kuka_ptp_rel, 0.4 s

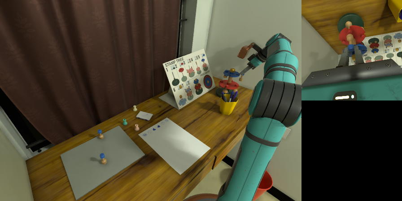R joints 85 10 81 31 82 -80, 240 -712 187, 52 -7 -85, 13 99 0, 17. Camera 119 359 617, 52 -64 -56, -79 -61 -4

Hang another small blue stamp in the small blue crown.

PTP_REL {A1 0.00, A2 0.01, A3 0.07, A4 0.01, A5 -0.06, A6 -0.03}
GRIP(0.0)
